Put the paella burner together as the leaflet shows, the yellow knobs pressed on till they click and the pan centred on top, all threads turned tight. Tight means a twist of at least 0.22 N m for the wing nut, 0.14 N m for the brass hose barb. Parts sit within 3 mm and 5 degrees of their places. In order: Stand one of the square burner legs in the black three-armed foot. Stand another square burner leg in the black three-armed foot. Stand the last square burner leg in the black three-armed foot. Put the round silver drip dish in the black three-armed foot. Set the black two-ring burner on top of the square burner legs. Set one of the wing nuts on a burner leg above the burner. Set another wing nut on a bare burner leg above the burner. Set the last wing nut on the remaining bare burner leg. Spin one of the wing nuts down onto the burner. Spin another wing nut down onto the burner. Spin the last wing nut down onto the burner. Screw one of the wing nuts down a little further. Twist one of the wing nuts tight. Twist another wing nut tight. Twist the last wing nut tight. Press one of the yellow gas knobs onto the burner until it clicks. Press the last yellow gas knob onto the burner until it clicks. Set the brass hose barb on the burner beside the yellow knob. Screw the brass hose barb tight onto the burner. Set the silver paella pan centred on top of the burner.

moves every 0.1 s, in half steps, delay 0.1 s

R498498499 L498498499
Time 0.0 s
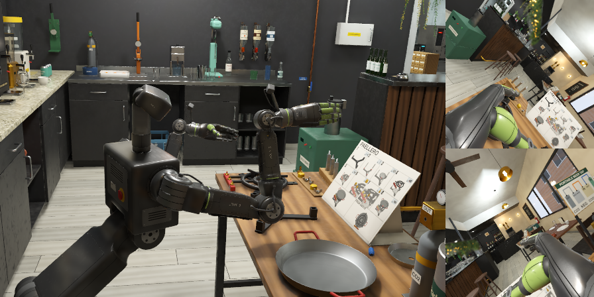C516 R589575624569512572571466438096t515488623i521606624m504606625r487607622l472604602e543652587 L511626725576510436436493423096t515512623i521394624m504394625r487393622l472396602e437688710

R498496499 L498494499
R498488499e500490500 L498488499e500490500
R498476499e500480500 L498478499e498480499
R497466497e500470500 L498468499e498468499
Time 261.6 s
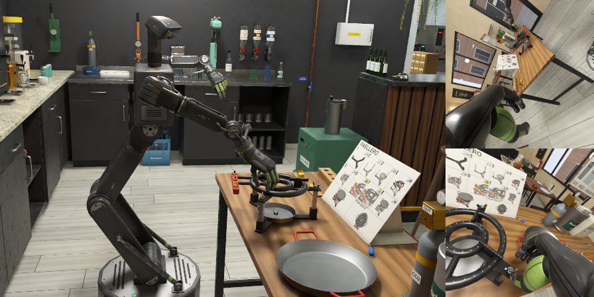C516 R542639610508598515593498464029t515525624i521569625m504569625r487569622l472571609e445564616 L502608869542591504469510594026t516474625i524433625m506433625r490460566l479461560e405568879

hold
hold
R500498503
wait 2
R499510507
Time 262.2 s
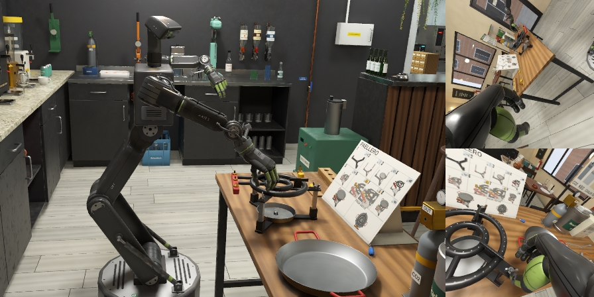C516 R542639610508598515593498464029t515525624i521569625m504569625r487569622l472571609e445564616 L502608869542591504469510594026t516474625i524433625m506433625r490460566l479461560e405568879

R501522511
R504528511
R502526507
R502526504
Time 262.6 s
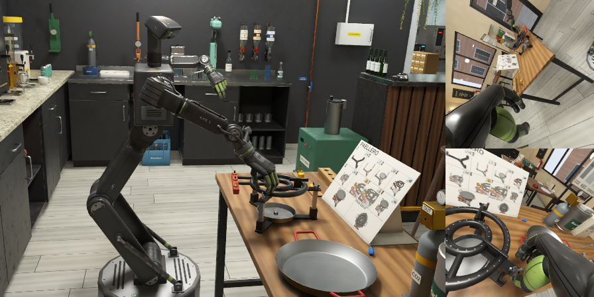C516 R543643612508598515593498464029t515525624i521569625m504569625r487569622l472571609e447566616 L502608869542591504469510594026t516474625i524433625m506433625r490460566l479461560e405568879

R502524504t500505500i500495500m500495500r500494500l500495500
R500514503
Rt500505500i500495500m500495500r500494500l500495500
Rt500504500i500494500m500495500r500494500l500495500
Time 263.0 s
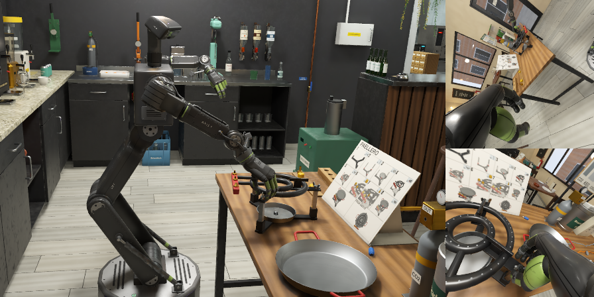C516 R543648613508598515593498464022t515528624i521565626m504565625r487565622l472567609e448567616 L502608869542591504469510594026t516474625i524433625m506433625r490460566l479461560e405568879

Rt500504500i500495500m500495500r500494500
Rt500504500i500494500m500495500r500497500l500495500
Rt500502500i500494500m500495500r500499499l500495500
Rt500499500i500494500m500499500
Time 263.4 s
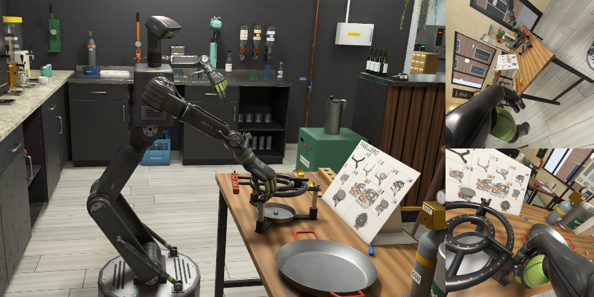C516 R543648612508598515593498464012t515532625i521559626m504560625r487560623l472562609e448567616 L502608869542591504469510594026t516474625i524433625m506433625r490460566l479461560e405568879

Ri500494500l500495500
Rt501513496i500494497m500496498r501498499l501494500
Rt503526491i499489494m500492497r501496499
Rt504534485i499487492m500489495r501495498
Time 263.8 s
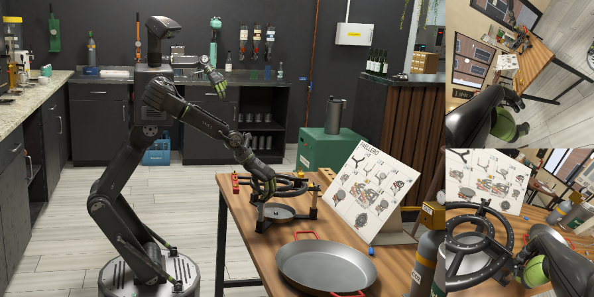C516 R543648612508598515593498464007t515533624i521551625m504559626r487560622l472555609e448567616 L502608869542591504469510594026t516474625i524433625m506433625r490460566l479461560e405568879

R499498502500504500500t504530486m501488494
R500498500502518504500t503528487i500485493m501487495r500497499
R501498498505536507500i501484492m501488495r500499500
R503498497505554510500i500483492r500499500
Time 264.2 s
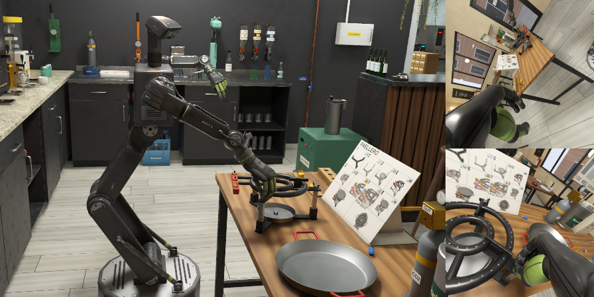C516 R543648613508599515591499459001t515539623i519552624m504557624r488556620l473553609e449568616 L502608869542591504469510594026t516474625i524433625m506433625r490460566l479461560e405568879

R503498497505566510500i498484492m501490496
R503498497505572510500
R503500497506574511500
R501500496508574512500
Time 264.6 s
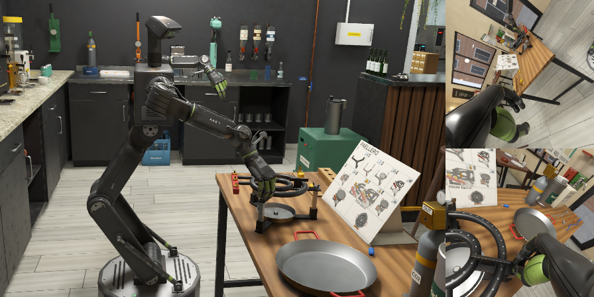C516 R545648611509598515564506424001t515538624i520551624m505557625r488555620l473553609e452572616 L502608869542591504469510594026t516474625i524433625m506433625r490460566l479461560e405568879

R501500496507572514500
R498500496507572514500
R498500496508574512500
R497502495508572512500t505529486i500487493r500497499
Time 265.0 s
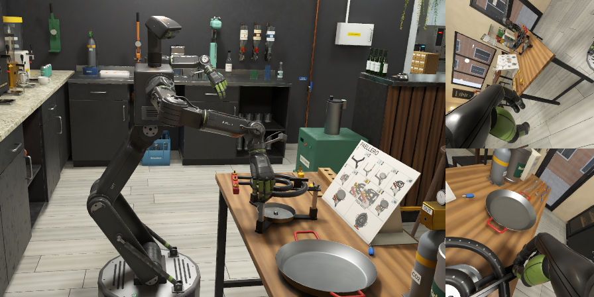C516 R545648610509599514509514401002t514537624i520549624m505559625r488557621l473553609e465584619 L502608869542591504469510594026t516474625i524433625m506433625r490460566l479461560e405568879

R495502496508574512500e556536527
R495502496506574511500i499489495m499488495r500495498
R494502498506570511500t507530485i498492496
R493502499506558511500
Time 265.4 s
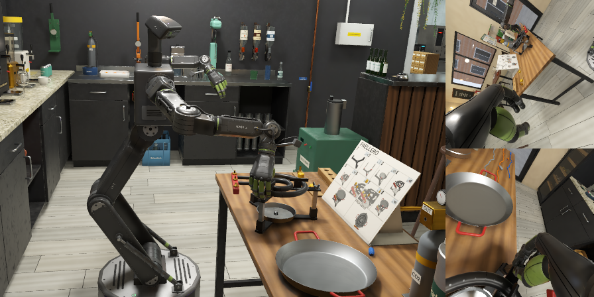C516 R545648608509599514463517409002t511536624i521546622m505559626r487559622l473553609e474590623 L503608869542591504469510594026t516474625i524433625m506433625r490460566l479461560e405568879

R493502502506544508500t511532485i501494497r501492497
R493502505505526504500i500496498
Rt512533485i500498499r501491496
hold
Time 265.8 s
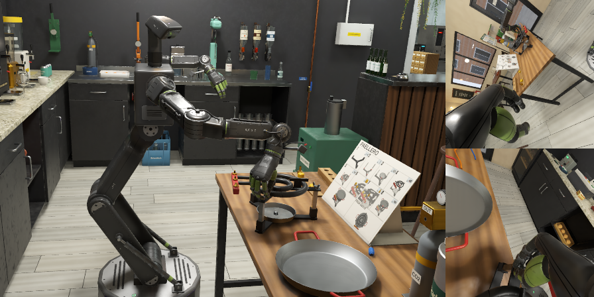C516 R545648607509599515436517425003t510534624i520544621m505559626r488561622l473553609e481593628 L503608869542591504469510594026t516474625i524433625m506433625r490460566l479461560e404568879

hold
Rt506518494i500499499m500493497r500495498
Rt499500500i500499500m500499500r500500501
Rt500498500i500502500m500502500r500502500l500502500
Rt500496499i500504500m500504500r500504500l500505500
Rt502491500i500518503m500509500r500508499l499514500
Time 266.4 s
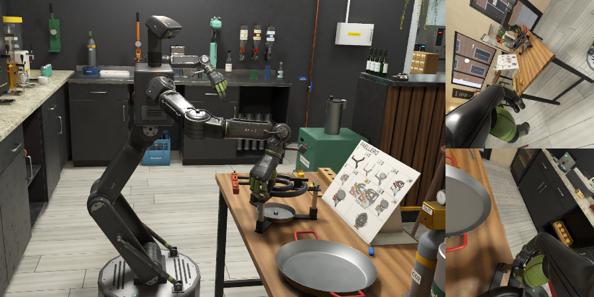C516 R544648607508599515435517426006t510532624i520545622m505561626r488563623l473553609e481593628 L502608869542591504469510594026t516474625i524433625m506433625r490460566l479461560e404568879

Rt503492500i500520503m500510499r500506499l500514500
Rt504496501m500506500r499505499
Ri501507501m499500500r499499500l500505500
R497488497l500503500
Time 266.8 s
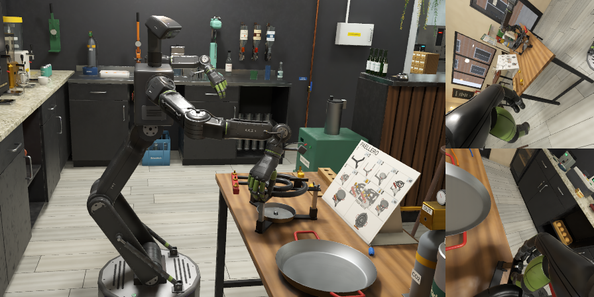C516 R544649608508598515435517426028t513525624i520565624m505571625r488571621l473568609e481593628 L502609869542591504469510594026t516474625i524433625m506433625r490460566l479461560e405568879

R494468495t501501500m500498500
R490456499m500499500
R487456512
R487466515
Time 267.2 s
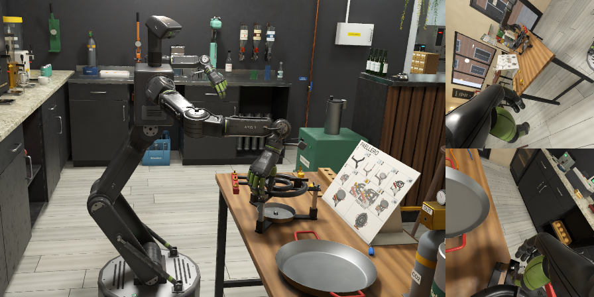C516 R543642608508598515435517426027t514525624i521567625m504568625r487569622l473570609e479591627 L502608869542591504469510594026t516474625i524433625m506433625r490460566l479461560e404568879

R492484509
hold
hold
hold
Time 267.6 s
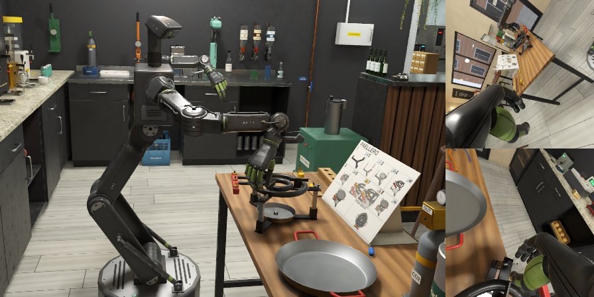C516 R542640610509598515435517426027t514525624i521567625m504568625r487569622l473570609e479590626 L502609869542591504469510594026t516474625i524433625m506433625r490460566l479461560e405568879

hold
hold
R497496500
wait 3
R502506494497480497500
R509514489495460493500
R509522489497456492500
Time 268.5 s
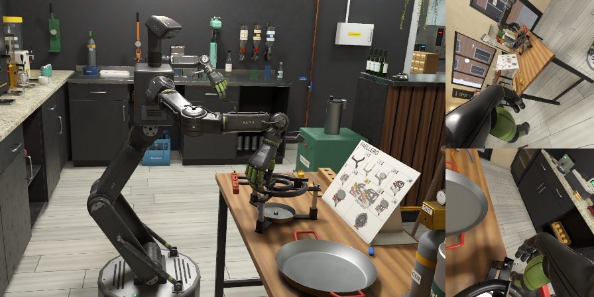C516 R543640609508599515439517423027t514525624i521567625m504568625r487569622l473570609e478590625 L503609869542591504469510594026t516474625i524433625m506433625r490460566l479461560e405568879

R508526494497464495500
R506530500498478496500
R503528503t501505500i500496500m500495500r500495500l500495500
R500518503
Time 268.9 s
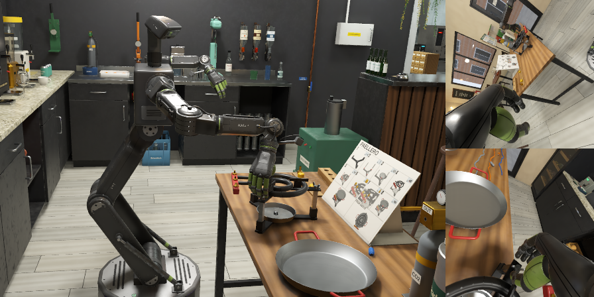C516 R545646608508599515462517409027t514525624i521567625m504568625r487569622l473570609e474590623 L502608869542591504469510594026t516474625i524433625m506433625r490460566l479461560e405568879

Rt500505500i500496500m500495500r500495500l500495500
Rt500504500i500496500m500495500r500495500l500495500
Rt500504500i500496500m500495500r500495500
Rt500504500i500496500m500499500r500495500l500496500
